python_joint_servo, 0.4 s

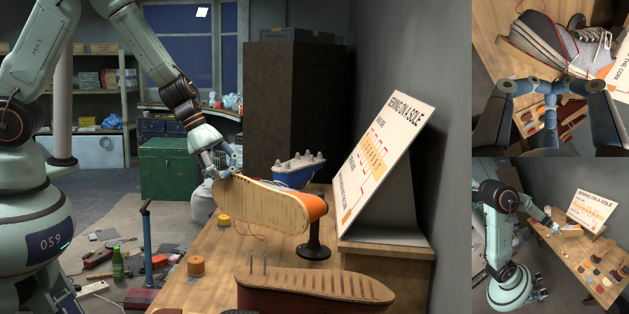R joints -32 16 124 -75 20 121, 446 208 198, 51 0 -86, 81 -34 48, 0, tips 0 -6 133, 6 5 132, -6 4 133. Torso joints 278. Base. Camera 875 -725 505, -38 89 -23, 92 39 0
arm.servo_j([-0.563, 0.288, 2.167, -1.315, 0.351, 2.105])
arm.gripper.move(0.000)
arm.move_thumb(0.000, -0.006, 0.133)
arm.move_index(0.006, 0.005, 0.132)
arm.move_middle(-0.006, 0.004, 0.133)
torso.move(0.278)
base.move(0.000, 0.000, 0.000)

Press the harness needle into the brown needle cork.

arm.servo_j([-0.567, 0.287, 2.121, -1.033, 0.468, 1.835])
arm.move_thumb(0.000, 0.005, 0.126)
arm.move_index(-0.006, -0.004, 0.122)
arm.move_middle(0.007, -0.004, 0.122)
